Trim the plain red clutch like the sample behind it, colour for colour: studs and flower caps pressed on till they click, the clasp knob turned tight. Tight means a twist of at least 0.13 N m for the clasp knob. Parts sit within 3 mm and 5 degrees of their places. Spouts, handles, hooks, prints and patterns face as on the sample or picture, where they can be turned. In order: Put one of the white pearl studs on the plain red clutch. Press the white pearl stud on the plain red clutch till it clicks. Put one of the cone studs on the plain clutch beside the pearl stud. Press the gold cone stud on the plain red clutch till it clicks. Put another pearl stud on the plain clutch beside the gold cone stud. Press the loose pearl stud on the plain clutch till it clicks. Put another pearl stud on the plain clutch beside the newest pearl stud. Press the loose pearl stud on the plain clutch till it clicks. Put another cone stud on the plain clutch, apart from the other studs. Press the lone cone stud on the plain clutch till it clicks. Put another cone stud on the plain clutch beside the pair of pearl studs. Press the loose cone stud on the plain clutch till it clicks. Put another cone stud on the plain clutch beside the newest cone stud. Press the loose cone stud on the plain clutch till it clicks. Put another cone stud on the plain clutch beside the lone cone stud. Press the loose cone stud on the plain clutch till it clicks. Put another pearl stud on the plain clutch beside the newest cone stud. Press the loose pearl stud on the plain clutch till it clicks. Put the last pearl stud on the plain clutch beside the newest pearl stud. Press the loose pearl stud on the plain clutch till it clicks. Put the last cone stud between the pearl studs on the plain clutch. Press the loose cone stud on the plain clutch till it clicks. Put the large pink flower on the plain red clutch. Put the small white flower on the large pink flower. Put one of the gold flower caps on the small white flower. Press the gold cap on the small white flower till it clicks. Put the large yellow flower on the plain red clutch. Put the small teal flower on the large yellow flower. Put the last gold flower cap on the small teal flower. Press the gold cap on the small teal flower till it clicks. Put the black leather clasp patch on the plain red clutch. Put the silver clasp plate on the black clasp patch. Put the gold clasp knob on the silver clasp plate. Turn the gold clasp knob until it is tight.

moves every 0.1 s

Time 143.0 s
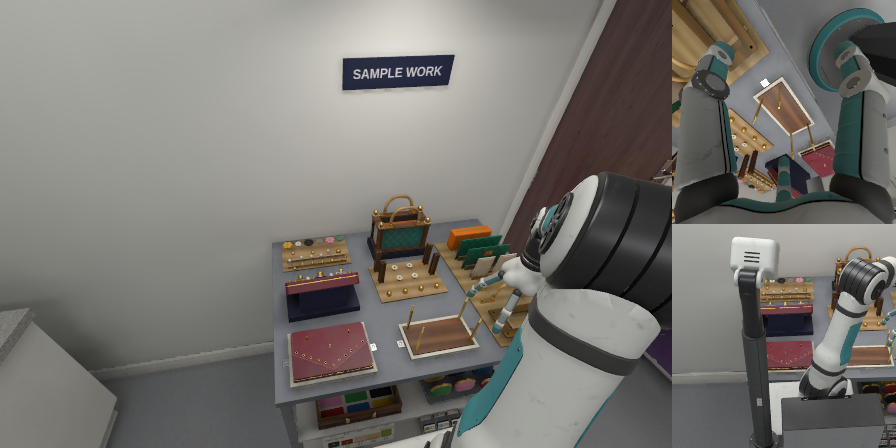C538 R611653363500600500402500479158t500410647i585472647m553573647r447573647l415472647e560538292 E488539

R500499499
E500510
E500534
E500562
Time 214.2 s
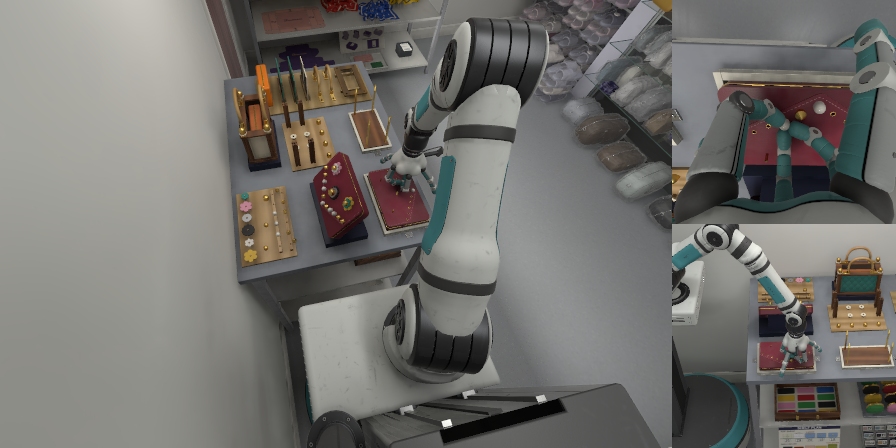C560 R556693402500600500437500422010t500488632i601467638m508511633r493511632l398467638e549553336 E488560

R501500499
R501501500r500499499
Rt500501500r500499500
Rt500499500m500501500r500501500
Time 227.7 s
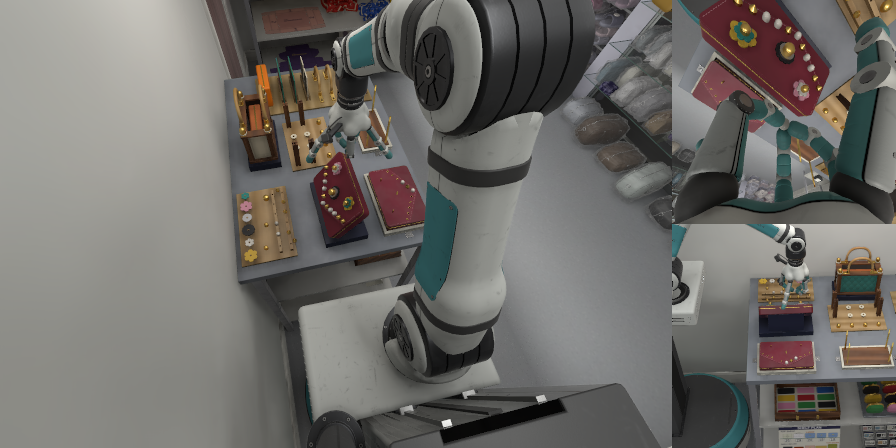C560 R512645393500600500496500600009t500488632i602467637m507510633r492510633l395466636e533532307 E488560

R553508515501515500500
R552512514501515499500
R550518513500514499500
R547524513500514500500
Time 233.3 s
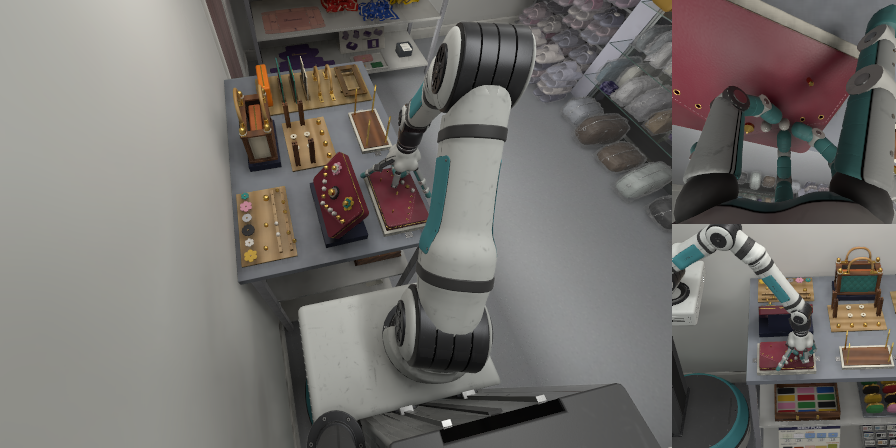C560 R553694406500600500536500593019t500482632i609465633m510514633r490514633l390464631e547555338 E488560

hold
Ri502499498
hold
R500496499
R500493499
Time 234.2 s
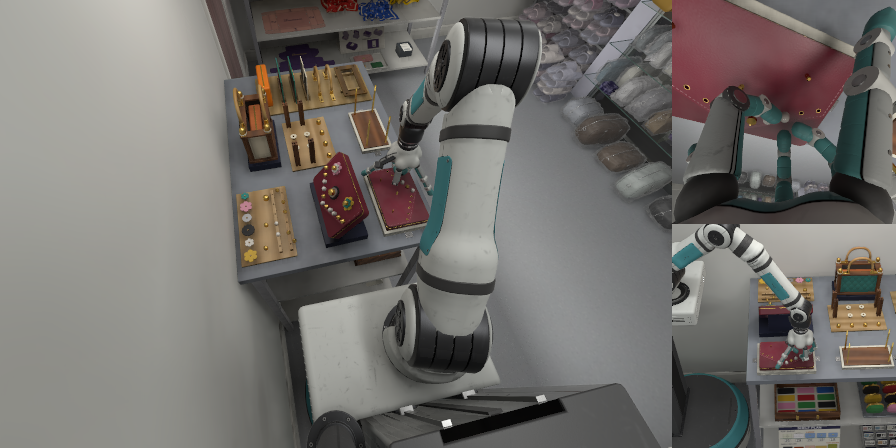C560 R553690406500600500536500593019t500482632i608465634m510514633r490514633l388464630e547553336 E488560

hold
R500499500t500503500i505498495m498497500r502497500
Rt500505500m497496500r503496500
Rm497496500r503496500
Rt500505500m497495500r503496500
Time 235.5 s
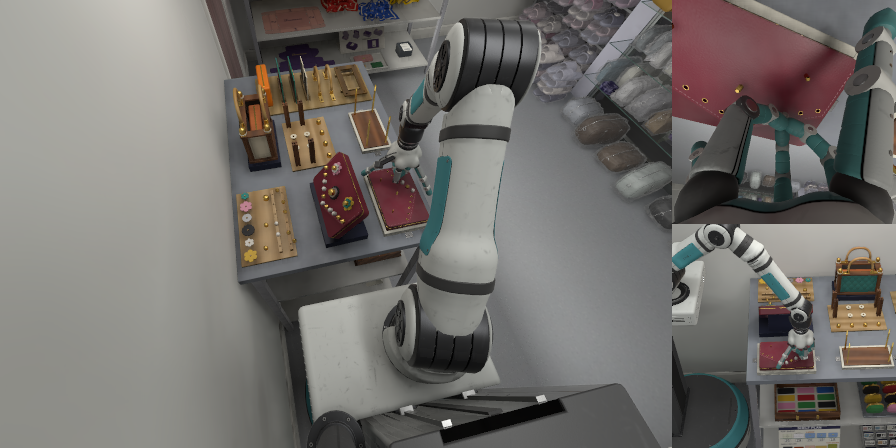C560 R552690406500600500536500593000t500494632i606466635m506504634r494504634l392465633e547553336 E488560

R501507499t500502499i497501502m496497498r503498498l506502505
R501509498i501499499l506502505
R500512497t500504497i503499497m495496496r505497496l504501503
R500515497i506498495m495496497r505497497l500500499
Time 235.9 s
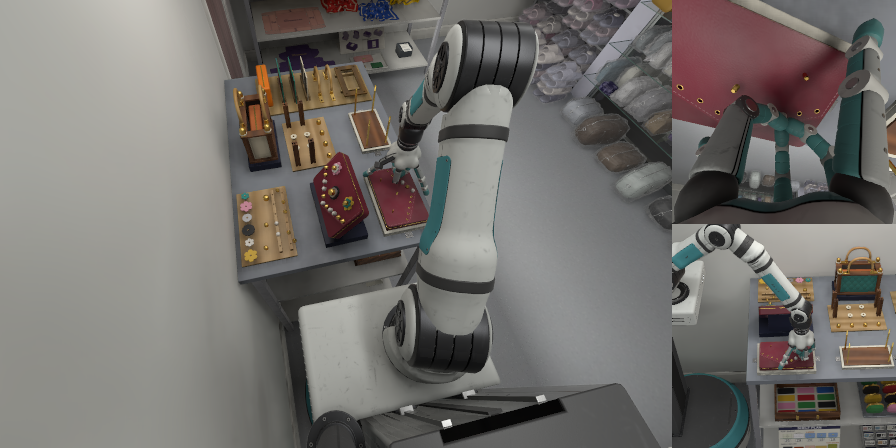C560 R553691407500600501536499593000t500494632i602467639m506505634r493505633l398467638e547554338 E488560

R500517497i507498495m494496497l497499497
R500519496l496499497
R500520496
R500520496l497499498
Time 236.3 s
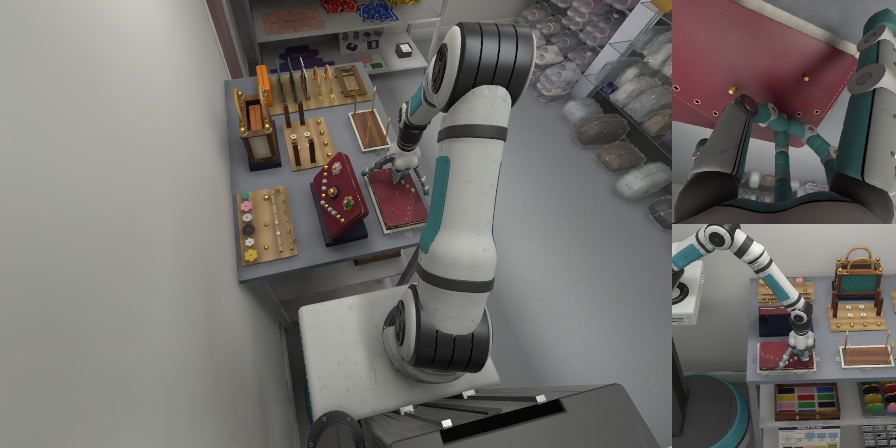C560 R553692408500600502536498593000t500494630i607465634m506505633r493504632l395466635e547555339 E488560

hold
hold
R500512496t500503501m495497499r505498500
R500505496t500497502i502499498m499502500r501503501l497499498
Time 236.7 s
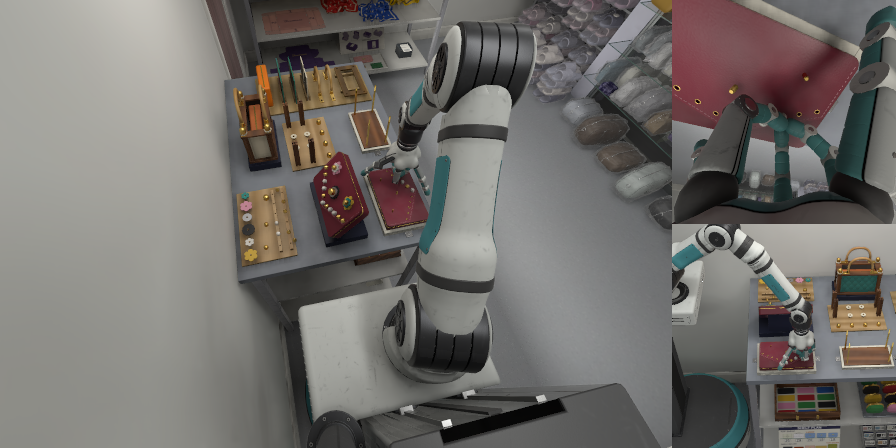C560 R553692408500600501536499593000t500494631i608465633m506505634r493504632l393465634e547554338 E488560

R500498496t500490502i504499496m504508499r497509501l495498495
R500490496t500497502i504499496m500503499r501503501l495498495
R500476497500501500500t500496502i503499497m501503499r500504500
R499465497500503500500t500496501m502504500r498504500
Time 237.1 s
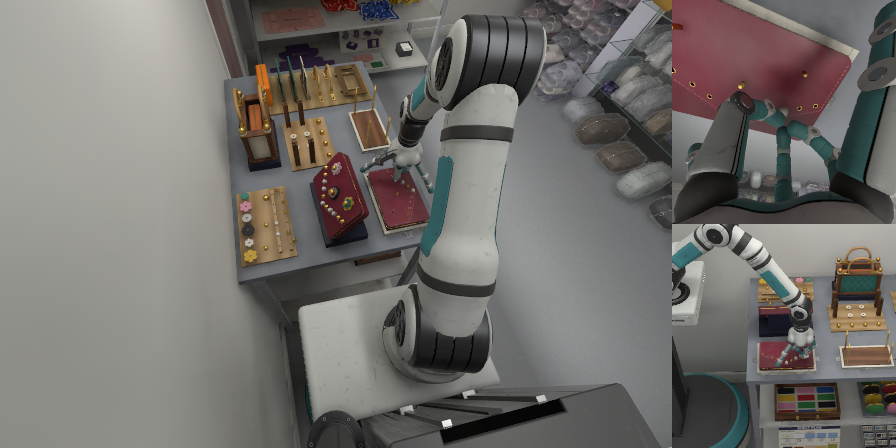C560 R552685406500600500537500593008t500488633i612464629m508509633r493510633l388463629e547551335 E488560

R496457495500504500500t500494500m503505500
R493451492500504500500r497504500
R488449488500504500500
R482450485500505500500
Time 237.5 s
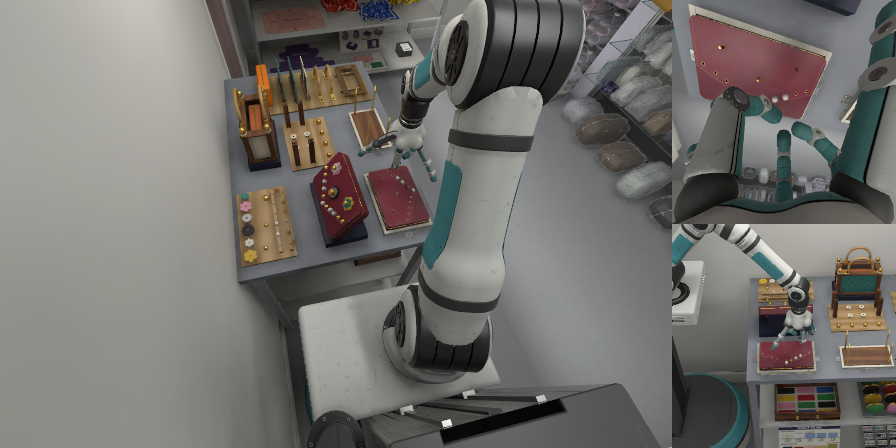C560 R548665402500600501543499590019t500483633i612463629m510514633r490514633l387463629e544541323 E488560

R475455482499505500500
R470461479499505500500
R464470477499505501500
R458477476500505501500
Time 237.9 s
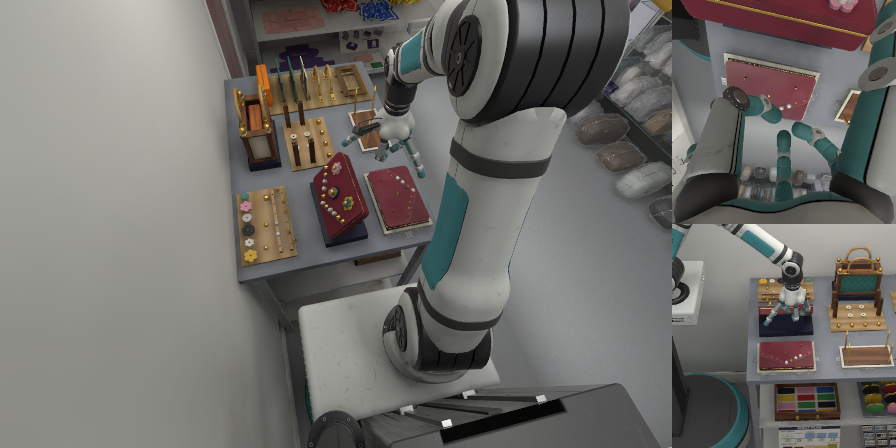C560 R534650394500600500550500587019t500482633i612463629m510514633r489514633l387463629e540533309 E488560

R454487476500505500500
R452495476499505500500
R452503477499504501500
R453508478500504501500
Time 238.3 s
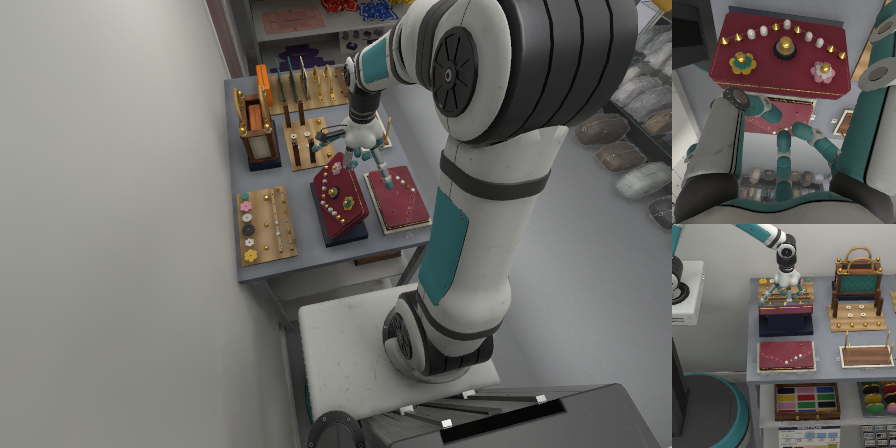C560 R514649384501600500555500583019t500482633i612463629m510514633r489514633l387463629e535530301 E488560

R453513478500505501500
R454518478500505501500
R456521478500505501500
R458524478500504501500
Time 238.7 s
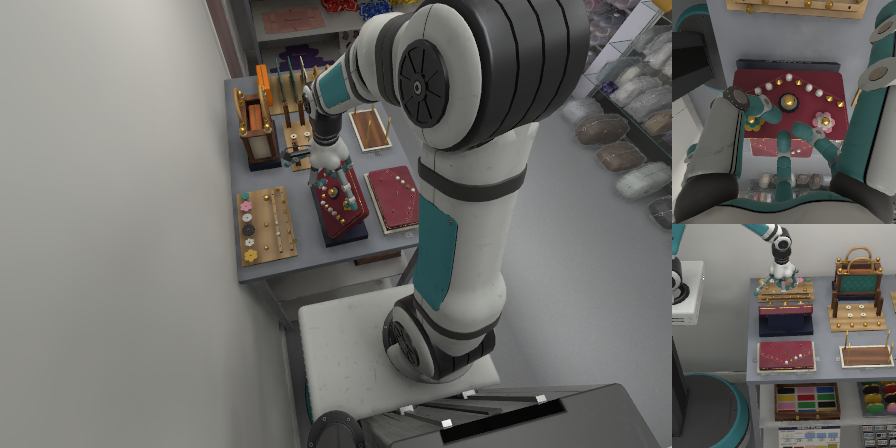C560 R494657375501600500562499579019t500482633i612463629m510514633r489514633l387463629e529531302 E488560

R460527478500503501500
R461529478
R463532478
R466534479
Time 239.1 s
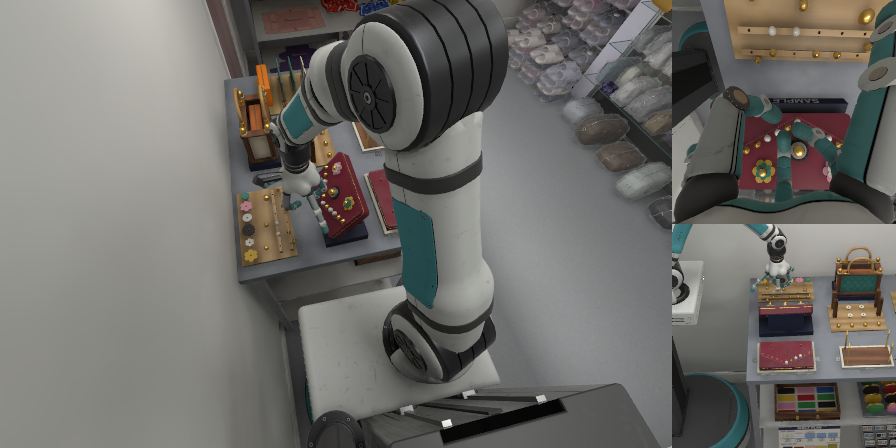C560 R477670365501600500563499578019t500482633i612463629m510514633r489514633l387463629e519534306 E488560

R470538480
R474540481
R481538485
R488532490
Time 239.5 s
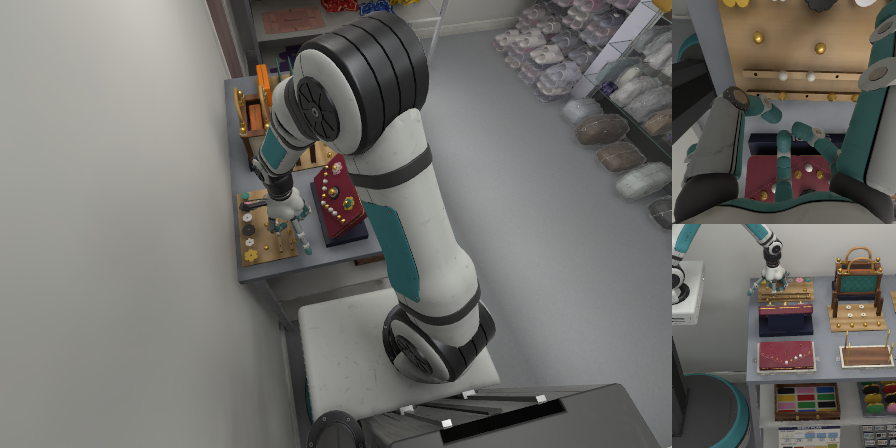C560 R467687358501600500563500578019t500482633i612463629m510514633r489514633l387463629e508542312 E488560

R495523495
R499514498
R500506499
R501502499
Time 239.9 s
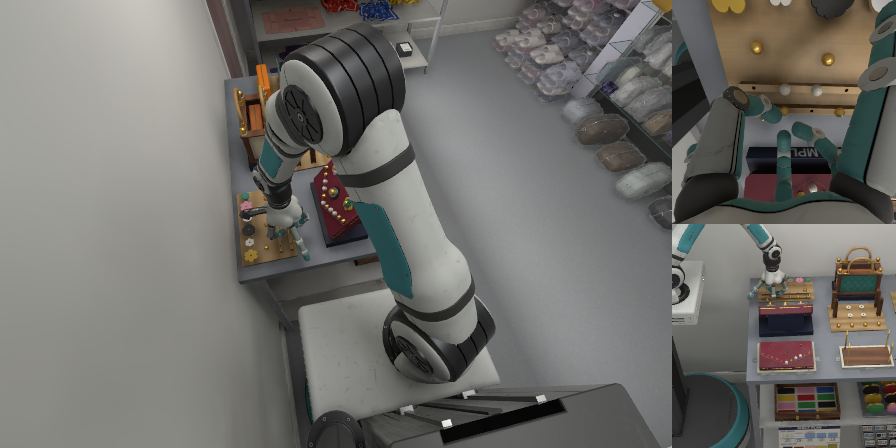C560 R466693358500600500563500578019t500482633i612463629m510514633r489514633l387463629e504545315 E488560

R501500499
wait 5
R502499500
hold
hold
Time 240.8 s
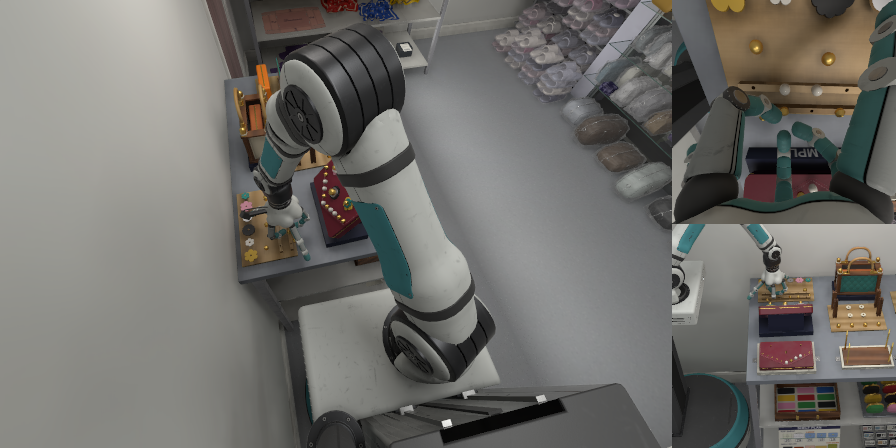C560 R466693358500600500563500578019t500482633i612463629m510514633r489514633l387463629e504546315 E488560

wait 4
R501504499
R501509499
R501511500
R501510500
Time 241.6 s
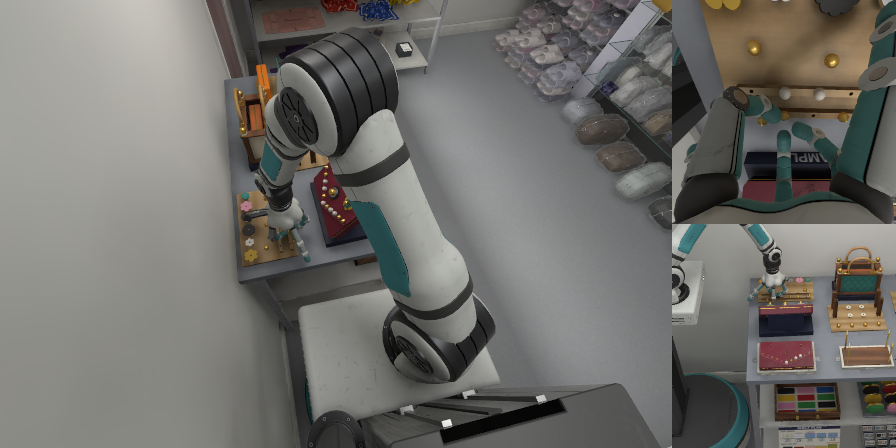C560 R466696358500600500563500578019t500482633i612463629m510514633r489514633l387463629e503548317 E488560

R501507499
R501504499500500500500
hold
hold
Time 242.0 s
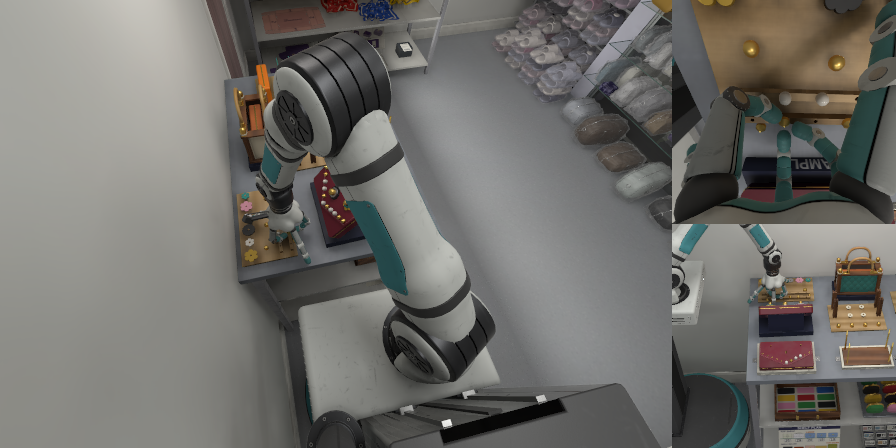C560 R466699358500600500563500578019t500482633i612463629m510514633r489514633l387463629e501549318 E488560

Rt500502500m498498500r501498500
Rt500505500m497496500r503496500
Rt500505500m497496500r503496500
Rt500505500m497495500r503496500
Rt500505500m497495500r503496500
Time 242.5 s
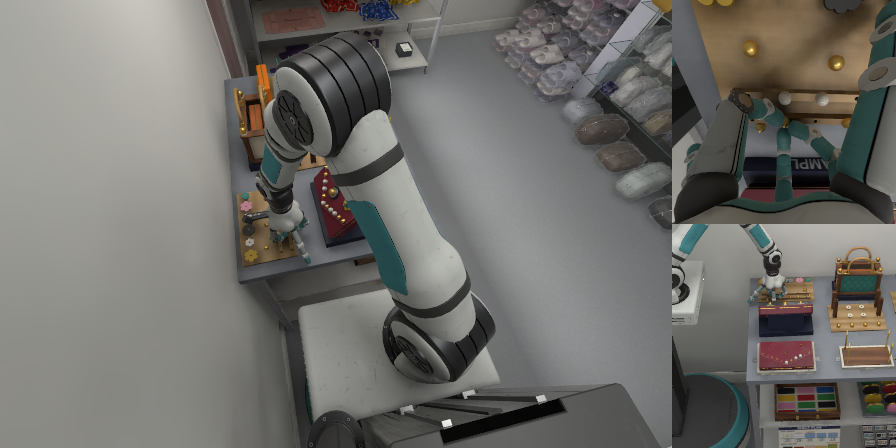C560 R466699358500600500563500578009t500488633i612463629m507510633r492511633l387463629e502549318 E488560

Rt500505500m496495500r503496500
Rt500500499m499499498r504495499
Rt500503497i499500501m498497496r502498497l501501501
Rt500504496i496501504m497497496l503501503
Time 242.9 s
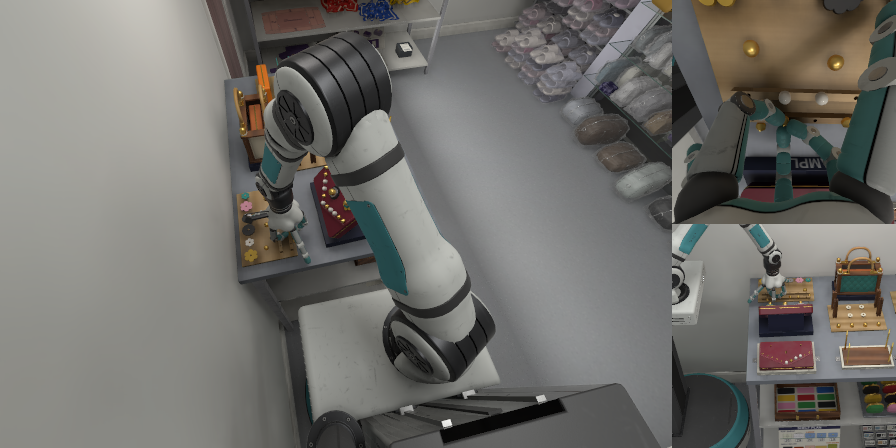C560 R466698358500600500563500578007t500488634i612463629m507508634r493508634l387463629e502549318 E488560

Ri495502504m497498498l504502504
Ri494502505r502499498l504502504
Ri494502505l506502505
Ri495502504m498497498l506502505
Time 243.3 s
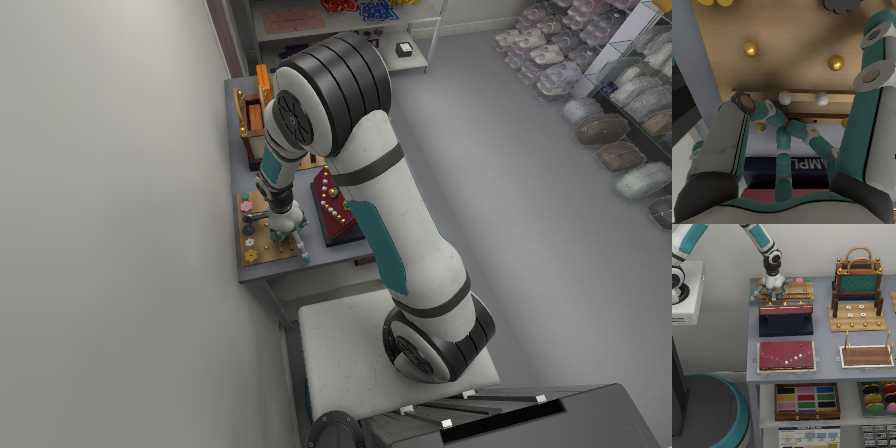C560 R466699358500600500563500578007t500489633i606465635m507509634r493509633l392465633e502549318 E488560

Rl506502504
R501498499
R502496499
R502493499
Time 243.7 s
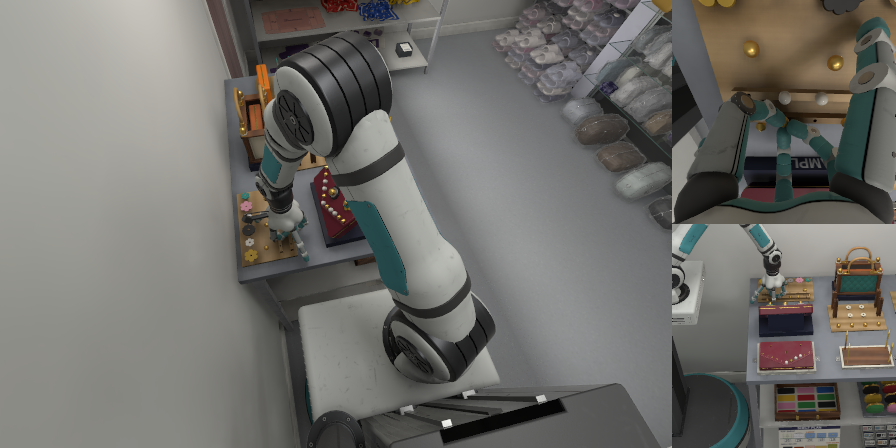C560 R466698358500600500563500578007t500489633i603467637m507509634r493510633l398467638e502549317 E488560

R502490499
R503483499
R507473498
R515463498
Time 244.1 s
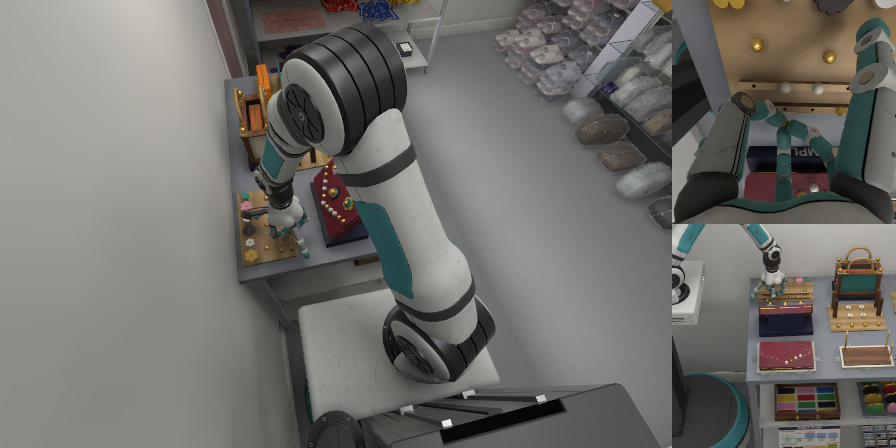C560 R467691357500600500563500578007t500489633i603467637m507509634r493510633l398467638e506544314 E488560

R524456499
R531454501
R536456502i499500501m497497497l501500501
R540460504i498500501
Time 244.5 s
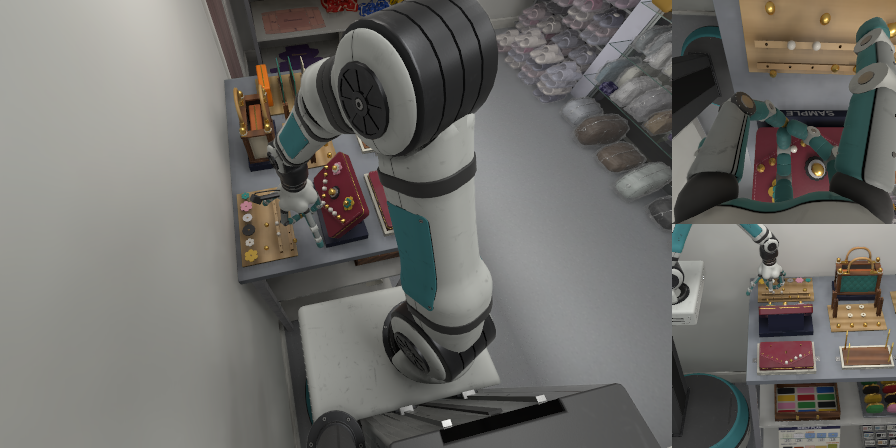C560 R479672358499600500563500578007t500489633i603467637m507509634r493510633l398467638e519533303 E488560

R543463505i498501502
R545465505i498501501l502500501
R548468505
R550472506
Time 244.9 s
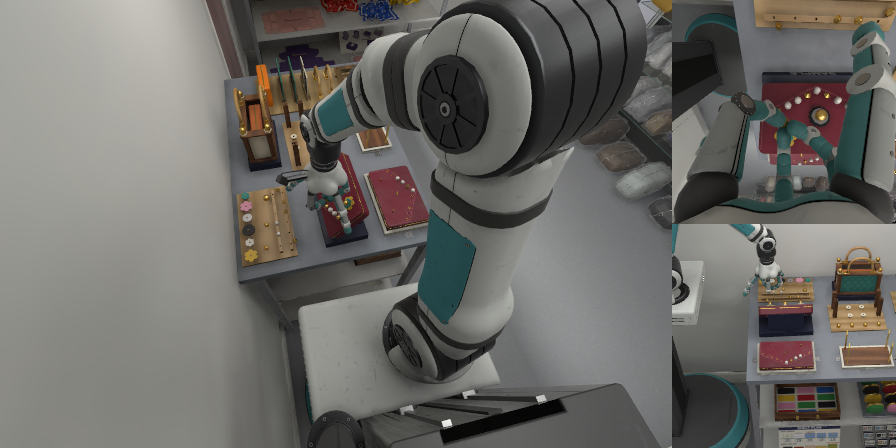C560 R497658360499600500563500578007t500489633i600468639m507509634r493510633l400467639e532527292 E488560

R551476507
R553480508
R555484507
R556490507
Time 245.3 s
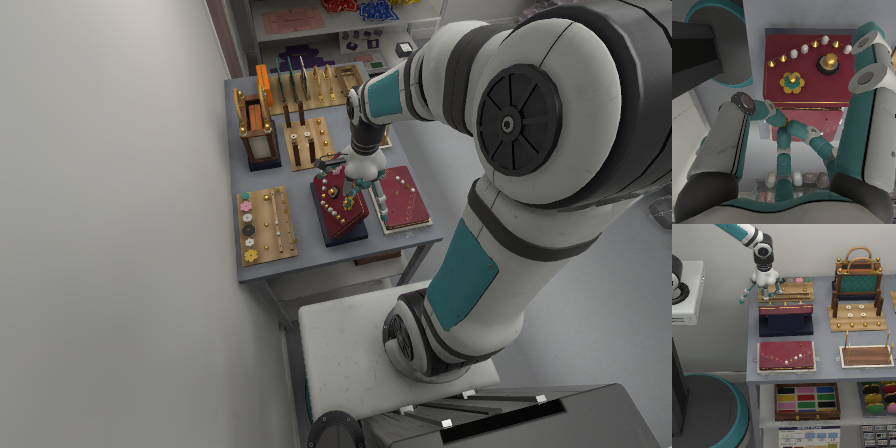C560 R519649364499600500563501578007t500489633i600468639m507509634r493510633l401467639e539525284 E488560

R556497507
R555507506
R553517505
R547529504
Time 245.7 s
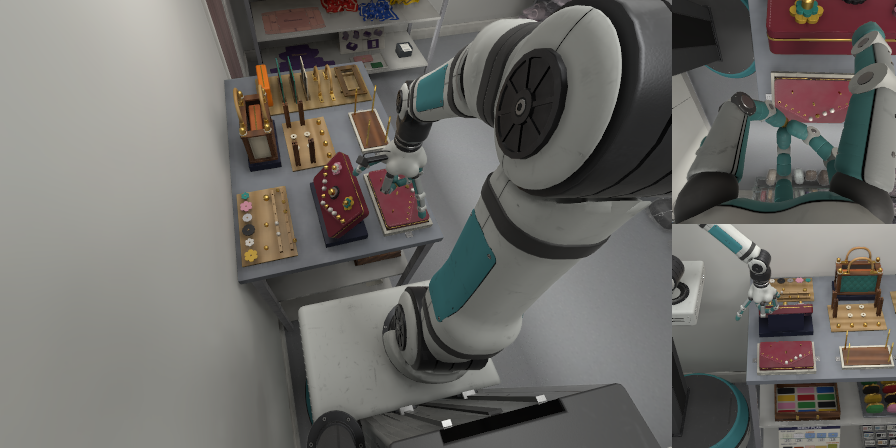C560 R542651366499600500563501578007t500489633i600468639m507509634r493510633l401467639e542526286 E488560

R539539503r501498499
R529548502
R521552501
R513550500
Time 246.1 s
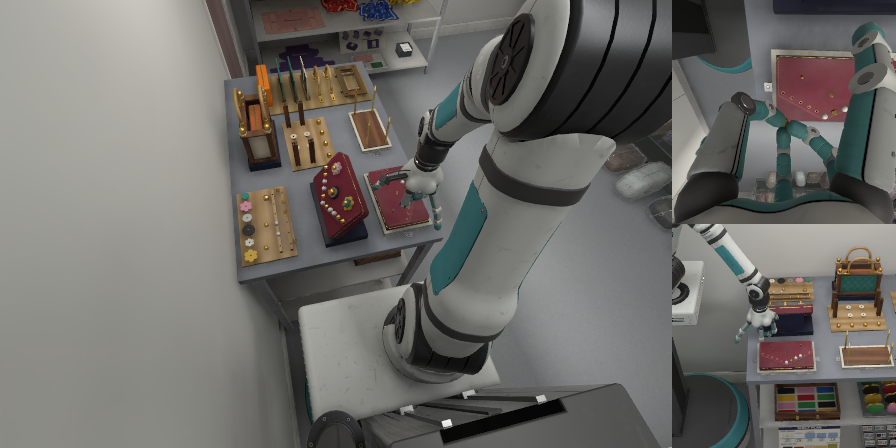C560 R555670367499600500563501578007t500489633i600468639m507509634r492510634l401467639e546530302 E488560

R506543500
R503531499
R501519499
R501509499
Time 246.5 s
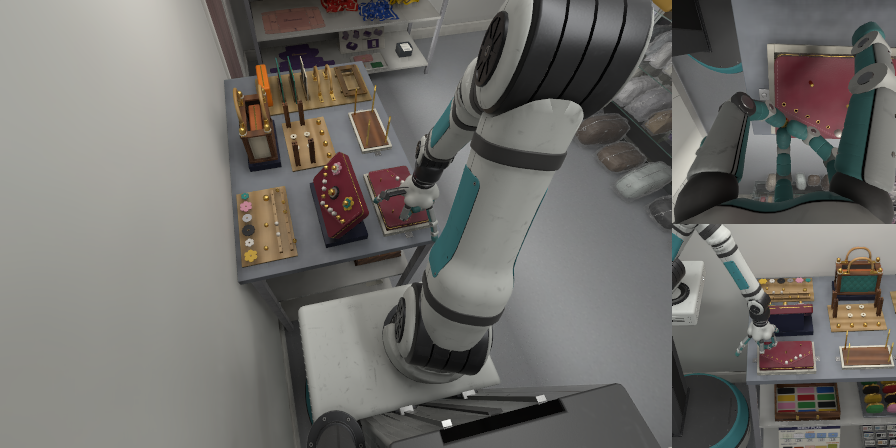C560 R557684367500600500563500578007t500489633i600468639m507509634r492510634l401467639e548535313 E488560

R500503499
R500501499
hold
hold
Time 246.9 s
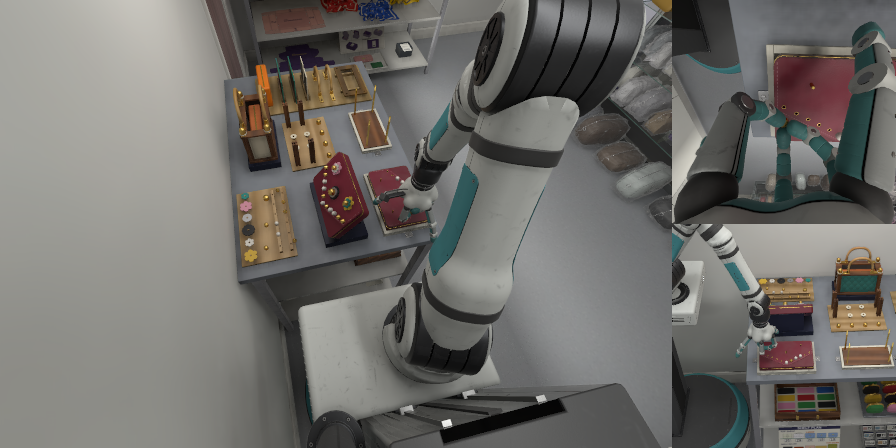C560 R556685367500600500563500578007t500489633i600468639m507509634r492510634l401467639e548536315 E488560

hold
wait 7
R500505499t500504497m497496496r502498499
R500510499
R500511499
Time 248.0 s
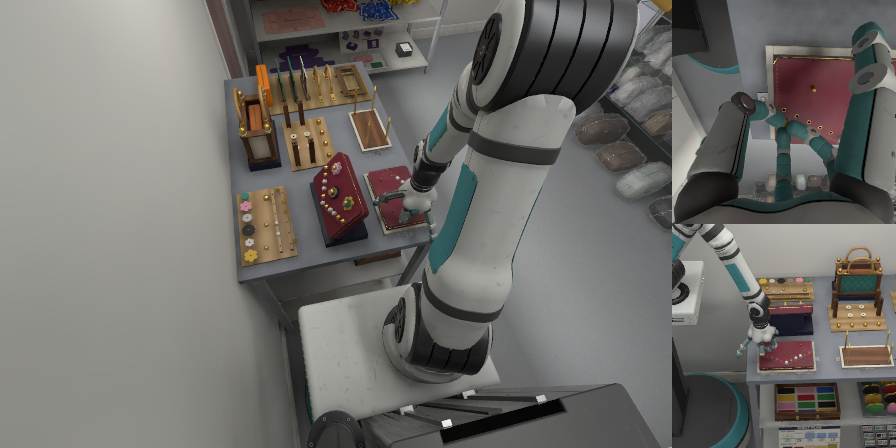C560 R556688367500600500563500578007t500489633i600468639m507509634r492510634l401467639e549537317 E488560

R500509499
R500506499
R501504499
hold
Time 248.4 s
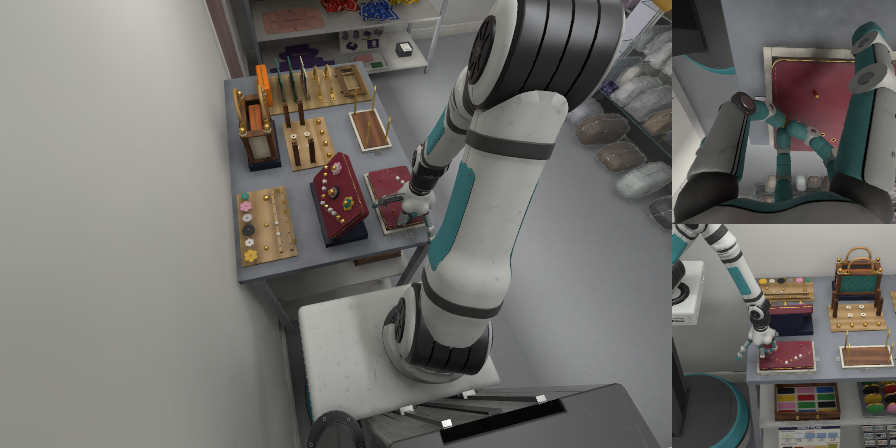C560 R556691367500600500563500578007t500489633i600468639m507509633r492510634l401467639e549539319 E488560

hold
R500499499
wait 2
R500500499
R500501499
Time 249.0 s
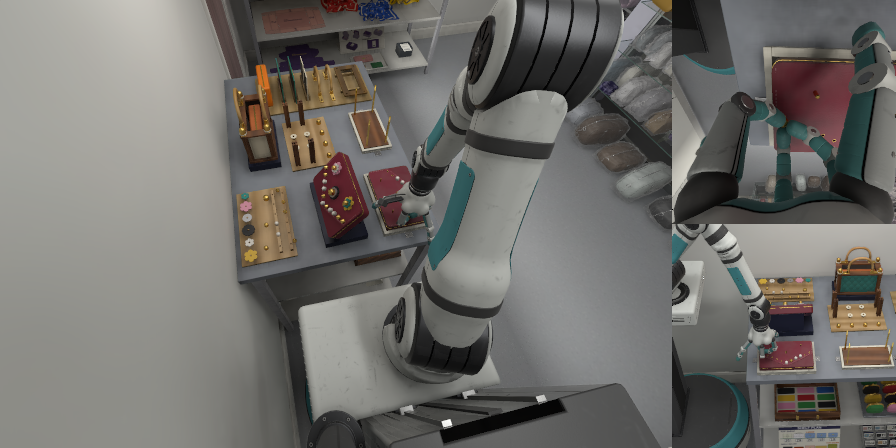C560 R556691367500600500563500578007t500489633i600468639m507509633r492510634l401467639e549539319 E488560

R501502499
R501502499
hold
R500500499
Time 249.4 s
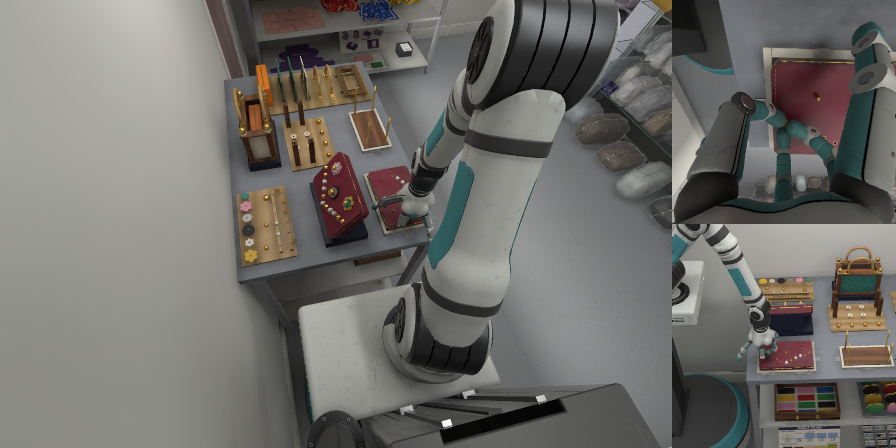C560 R556692367500600500563500578007t500489633i600468639m507509633r492510634l401467639e549539320 E488560

hold
hold
R501500499m498496498r502498498
R501501499t500503498m498497498
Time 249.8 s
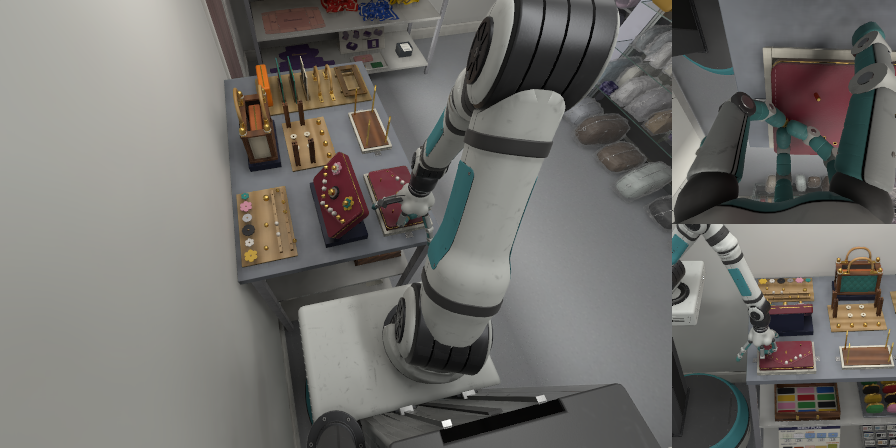C560 R556692367500600500563500578007t500489633i600468639m507509633r492510634l401467639e549539320 E488560

Rt500501499m499499499r501499499
Rt500499500m500501500r499500500
R500501499r499501500
Rt500499500m501502500
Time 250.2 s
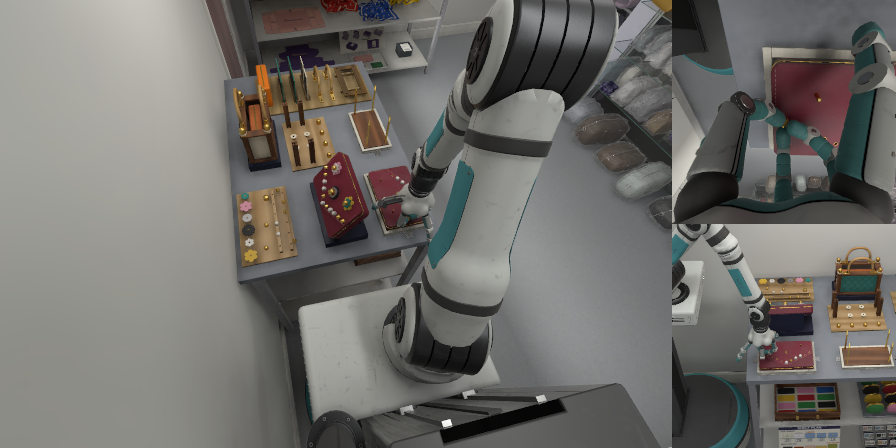C560 R556693367500600500563500578008t500488633i600468639m507509633r492510634l401467639e549540321 E488560

Rt500498500r499502500
Rt500496500m502503500r498504500
R501499499t500494500i504499497m503505500r497505500l496499497
Ri508497494r498503499l492498494
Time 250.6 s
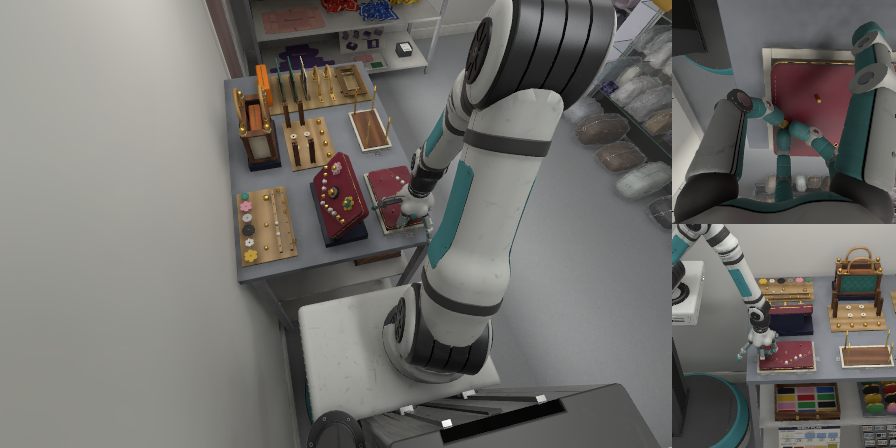C560 R556693367500600500563500578015t500485633i601468638m509512633r490513634l400467639e549540321 E488560

Ri509497494m502502499l492498494
Rt500500499i507497495r500500499l494498496
Ri505498496l496499497
Ri503499497l496499497
Rl496499497
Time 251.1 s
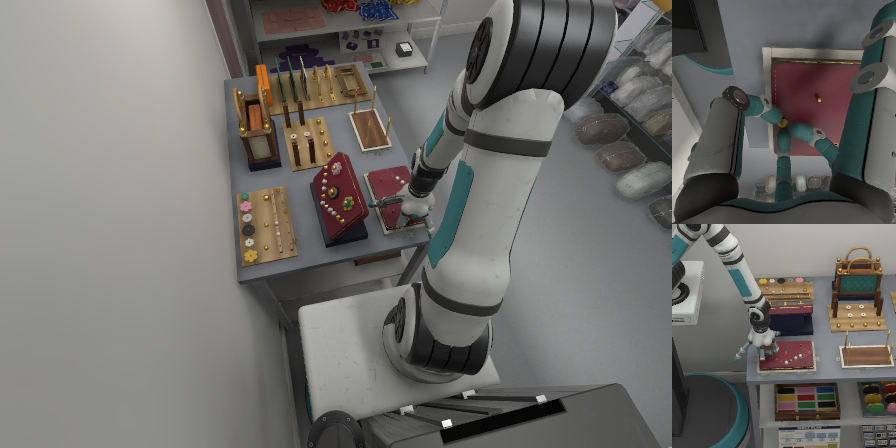C560 R556693367500600500563500578019t500482632i611464631m511514632r489514633l389464630e549540321 E488560

hold
Ri503499497
R500497499
R500494499
R500493499
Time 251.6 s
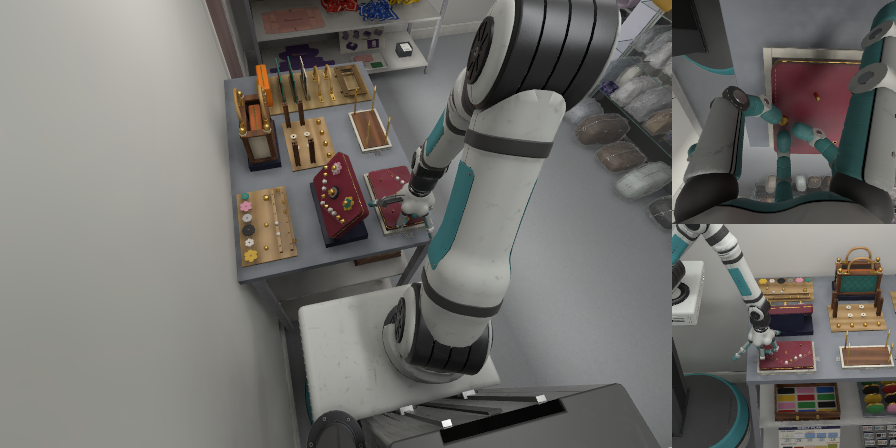C560 R556692367500600500563500578019t500483632i612464630m511514632r489514633l387464629e549539320 E488560

R501493499m499500500
hold
R501498499
hold
Rt500503500i501500499m498498500r502497500
Rt500505500m497496500r503496500
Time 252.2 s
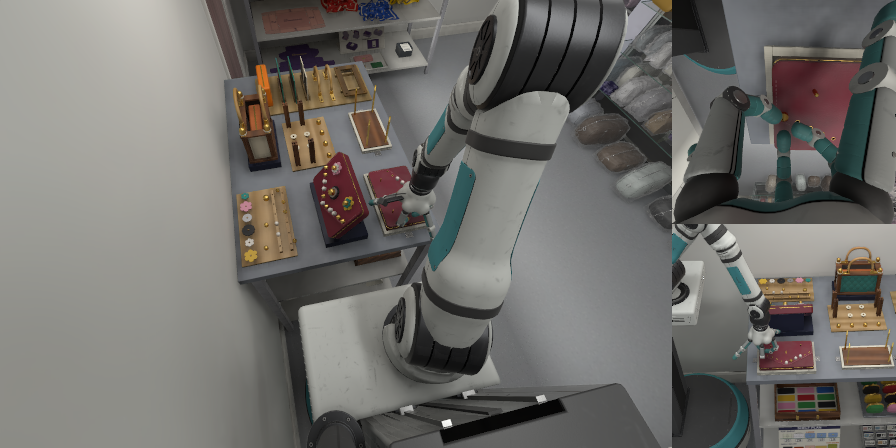C560 R556690367500600500563500578018t500483632i612464630m510514632r490514633l387464629e549538318 E488560

Rr503496500
Rt500505500m497496500r503496500
Rt500505500m497496500r503496500
Rt500505500m497496500r503496500
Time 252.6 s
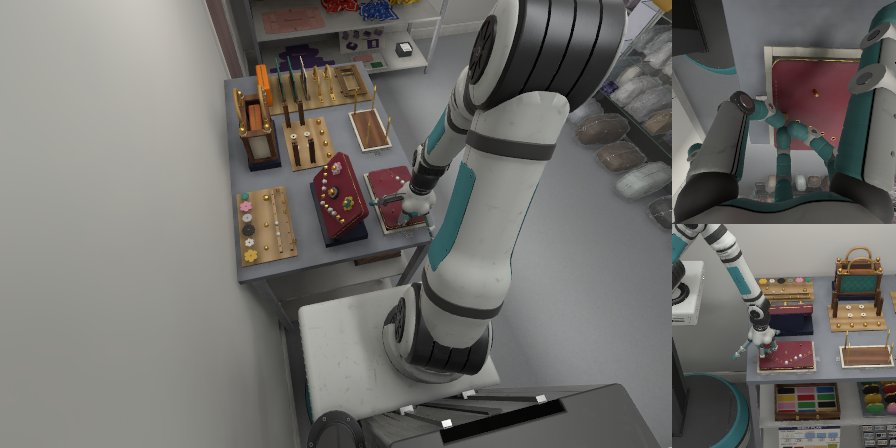C560 R556690367500600500563500578006t500490632i611464631m507509633r493509633l387464629e549538319 E488560

Rt500505500m497496500r504496500
Rt500505500m496495501r505495501
Rt500502498m497497497r504497497
Rt500510492i499500500m492491491r508491490l502500502
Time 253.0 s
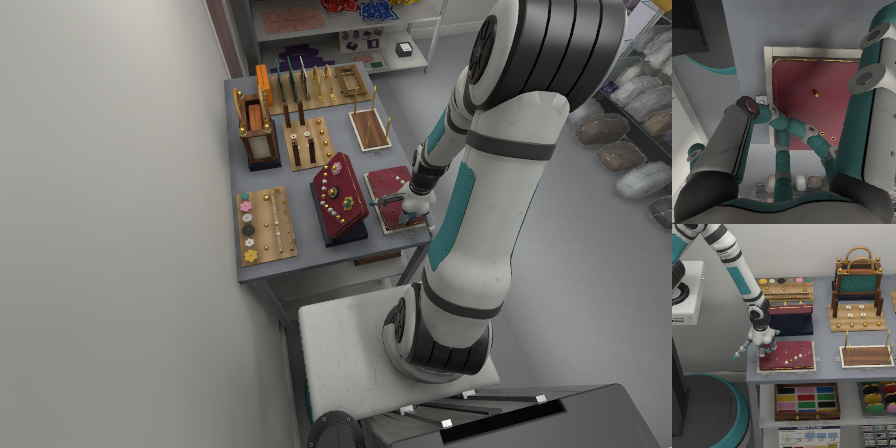C560 R556690367500600500563500578000t500494633i611464631m506506635r494506636l387464629e549538319 E488560

R500501499t500508494i493502506m493493492r507493492l506502505
R500504499t500503499i491503507m496498498r504497498l506502506
R501507499t500502499i495501504r504498498l508503507
R501508499t500503498i500500499m495497497r505496497l502501502
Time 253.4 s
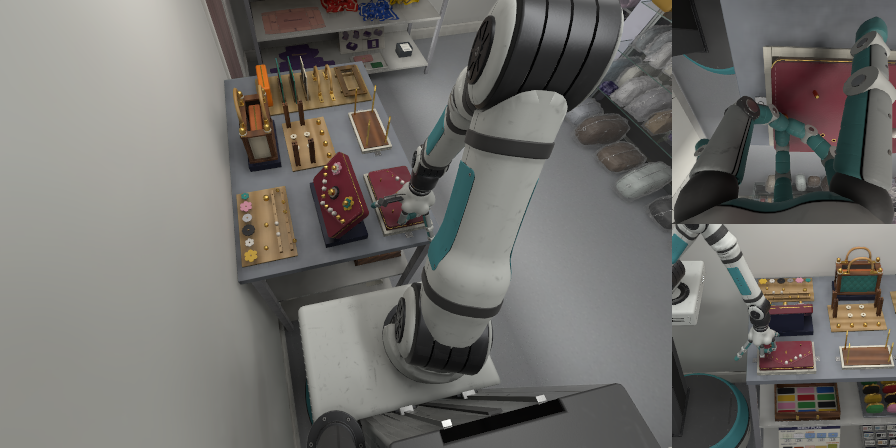C560 R556691367500600500563500578000t500495632i602467638m506505634r494505634l395466636e549539320 E488560

R500511498l499499499
R500513498i505499496l497499497
R500515498l496499497
R500518498i507498494l496499497
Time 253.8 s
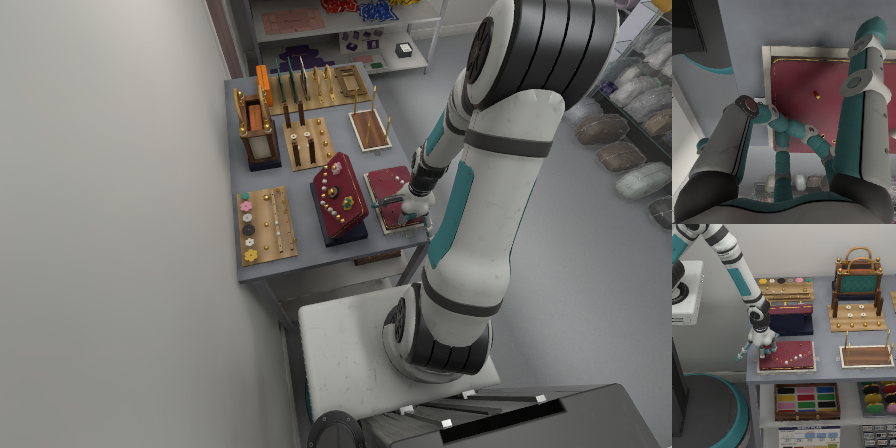C560 R556692368500600501563499578000t500494630i604466637m506505632r494505633l395466636e549540321 E488560

R500519498i505498496
Rl497499497
hold
R499518497
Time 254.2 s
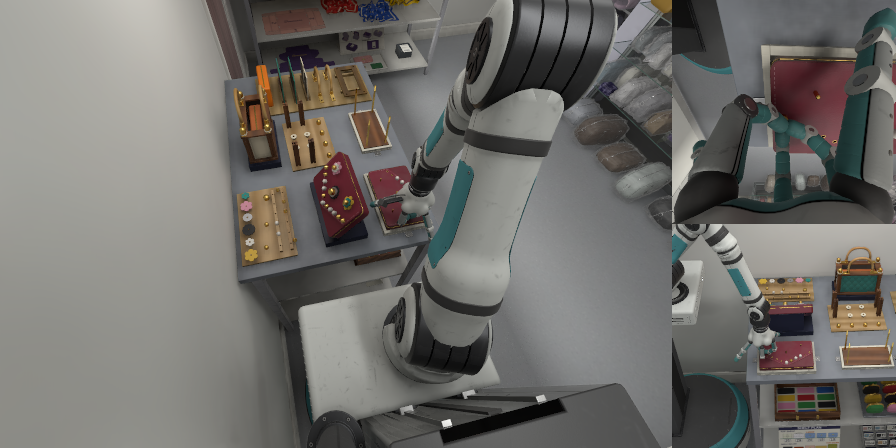C560 R557692369500600501563499578000t500494629i608465634m506505632r494505632l392465633e549540322 E488560

Rl501500501
R499514497t500502502i502499498m497498499r504497499l501500501
R499507497t500496503i503499497m500502500r501502500l499500499
R499500497t500490504i504499496m504508501r497508501l496499497
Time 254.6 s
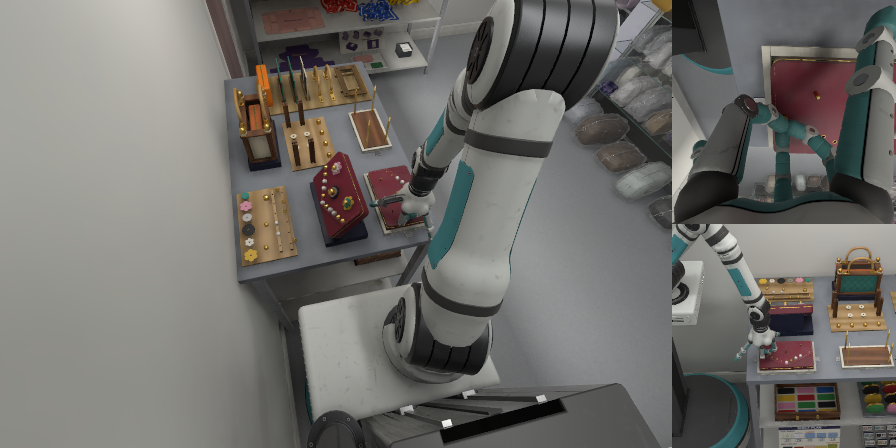C560 R556692368500600500563500578000t500494629i608465633m507507632r493506632l391465633e549539321 E488560

R500493497t500487504m505509501r495509501l495498496
R500481498t500494504i503499498m500502500r500503500
R500470499t500497501m501502501r499502500
R498461499t500499500i504499496m501501500r499501500
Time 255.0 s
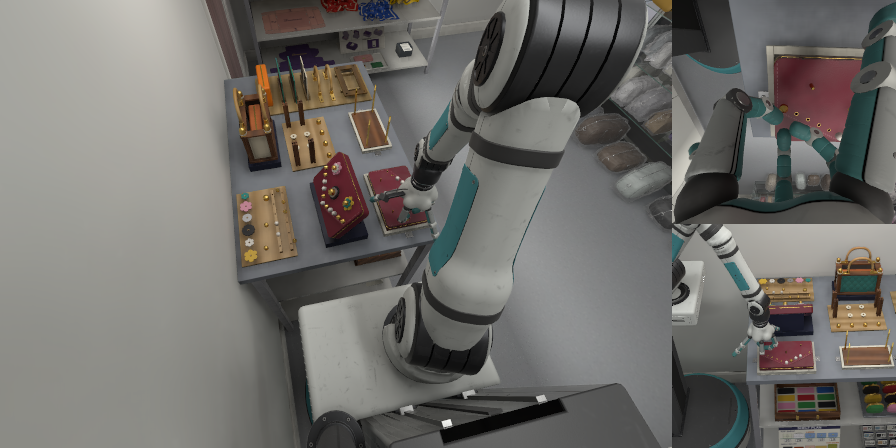C560 R556683367500600500563500578015t500484633i610464632m509512633r491512633l388464630e548536314 E488560

R497453499i503499497m501502500
R494447498
R491446498500499500500
R486447497500496500500
